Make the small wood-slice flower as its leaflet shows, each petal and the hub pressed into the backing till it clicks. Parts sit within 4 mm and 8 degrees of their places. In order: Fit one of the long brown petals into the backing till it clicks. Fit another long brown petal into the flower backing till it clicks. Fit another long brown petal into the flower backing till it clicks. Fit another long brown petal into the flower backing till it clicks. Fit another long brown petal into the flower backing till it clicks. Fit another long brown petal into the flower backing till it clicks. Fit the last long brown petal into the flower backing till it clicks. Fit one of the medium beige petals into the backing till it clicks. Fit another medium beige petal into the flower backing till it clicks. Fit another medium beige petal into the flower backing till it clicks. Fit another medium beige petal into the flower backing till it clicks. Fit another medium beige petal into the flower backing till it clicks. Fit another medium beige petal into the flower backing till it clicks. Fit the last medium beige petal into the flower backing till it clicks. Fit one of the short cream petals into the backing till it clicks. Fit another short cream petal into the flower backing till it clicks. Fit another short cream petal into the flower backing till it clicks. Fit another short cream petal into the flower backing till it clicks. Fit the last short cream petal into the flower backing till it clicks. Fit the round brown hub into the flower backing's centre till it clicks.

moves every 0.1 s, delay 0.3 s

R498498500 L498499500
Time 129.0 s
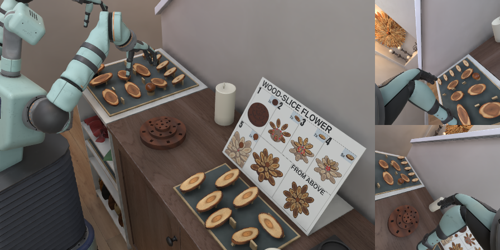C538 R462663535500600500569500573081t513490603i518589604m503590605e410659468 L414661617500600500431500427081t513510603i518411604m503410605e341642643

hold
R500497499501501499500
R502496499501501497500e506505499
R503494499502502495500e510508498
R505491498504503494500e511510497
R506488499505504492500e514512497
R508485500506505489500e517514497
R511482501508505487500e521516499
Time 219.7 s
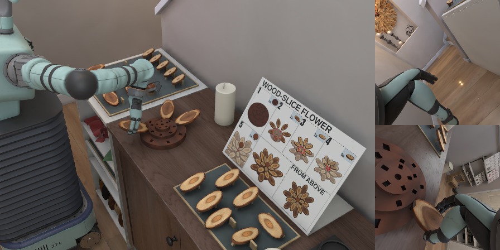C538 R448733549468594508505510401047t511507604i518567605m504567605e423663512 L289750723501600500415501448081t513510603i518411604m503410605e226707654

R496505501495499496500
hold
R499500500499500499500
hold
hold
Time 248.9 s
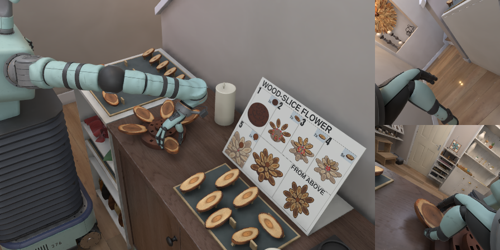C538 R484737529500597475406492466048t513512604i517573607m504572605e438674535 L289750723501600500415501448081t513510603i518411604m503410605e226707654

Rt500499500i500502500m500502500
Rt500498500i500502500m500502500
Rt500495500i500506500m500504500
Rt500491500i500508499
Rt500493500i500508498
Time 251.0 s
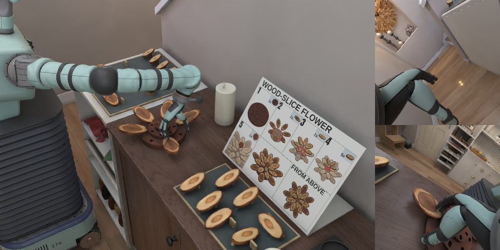C538 R489732539526596491409521466064t513501604i518577605m504577605e434670525 L289750723501600500415501448081t513510603i518411604m503410605e226707654

R501510500m499501501
Ri498503500m498502501
Ri497504500m498503501
hold
R502506499t500499500i497506500m498505501
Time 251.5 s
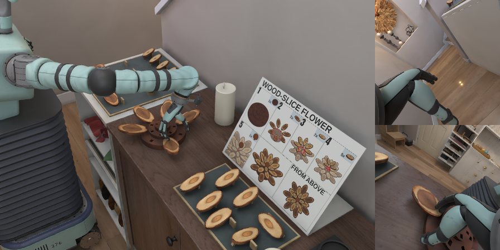C538 R488733539525596491408521466061t513501604i520574605m505575605e434671526 L288750724501600500415501448081t513510603i518411604m503410605e226707654

R500495500501500499500t500494500i496513499m497512501
R497482502500500500500t500492500i496515498m497515500
R488475509501500501500t500494500i499508499m499510499
R477476519502498502500i501500501m501501500
R470485527503497504500i502497501m502497500
R466494533503496505500
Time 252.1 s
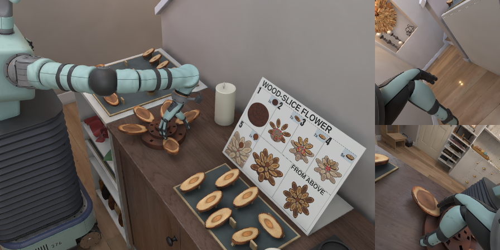C538 R488729540524597491408520465080t513495604i516587604m501587605e433667525 L289749723500600500415500448081t513510603i518411604m503410605e226707654

R464499535503496506500
R464500535504496507500
R463500535504496507500
R463499535504496507500
R463499535504496507500
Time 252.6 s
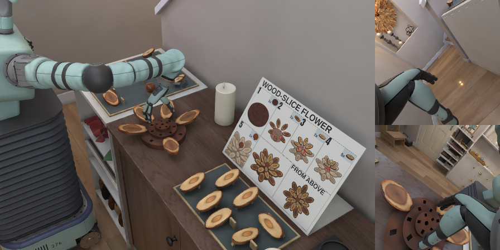C538 R470724557518598497410515460079t513493604i517585605m503586605e431665522 L289750723501600500415500448081t513510603i518411604m503410605e226707654

R463499535503496507500
R463499535503496507500
R463500535503496507500
R463500535503496507500
R464499535503496507500
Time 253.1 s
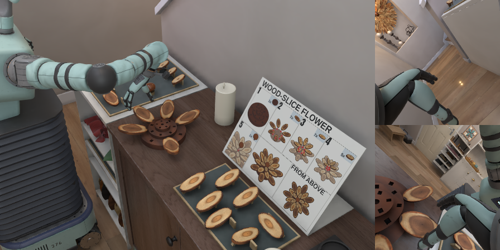C538 R450724577506600504412508454079t513493604i518585605m503585605e434668527 L289750723501600500415500448081t513510603i518411604m503410605e226707654

R464499535503496507500
R464500535503496507500
R467502531503497506500
R473504526503497506500
R482508517
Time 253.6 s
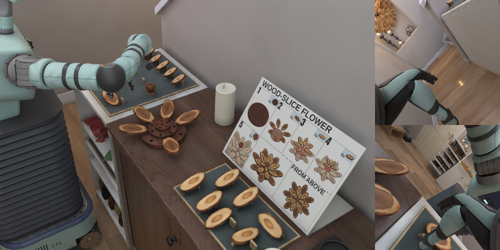C538 R430724597495599509415500447079t513493604i518585605m503585605e440675539 L289750724501600500415500448081t513510603i518411604m503410605e226707654

R491512507
R497508501
R499502500
hold
hold
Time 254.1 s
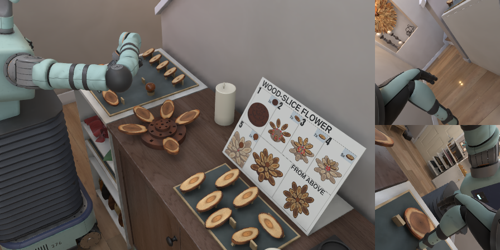C538 R419729607488599511417496444079t513493604i518585605m503585605e441681546 L289750724501600500415500448081t513510603i518411604m503410605e226707654

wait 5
R500499498
hold
hold
hold
R498508500500500501500t500505500i500494500m500495500
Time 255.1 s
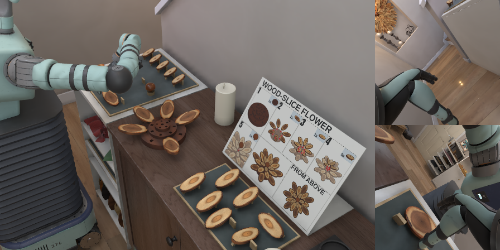C538 R419729607488599511417496444079t513493604i518585605m503585605e441681546 L289750724501600500415500448081t513510603i518411604m503410605e226707654

R497516500500500502500
R497518500t500505500i500494500m500495500
R497516500500500501500t500504500i500494500m500495500
R497513501t500505500i500494500m500495500
R498509501t500505500i500494500m500495500
